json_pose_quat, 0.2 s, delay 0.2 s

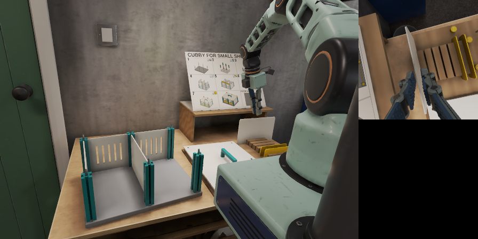R 623 -341 180, -1 -30 -95, -100 0 1, 14. Base. Camera -166 328 453, 89 -32 -33, -32 -95 4
{"arm": {"position": [0.623, -0.341, 0.180], "rotation": [0.111, 0.701, -0.697, 0.106], "gripper": 0.014}, "base": [0.000, 0.000, 0.000]}

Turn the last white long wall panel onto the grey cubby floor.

{"arm": {"position": [0.627, -0.354, 0.179], "rotation": [0.110, 0.694, -0.703, 0.110]}}
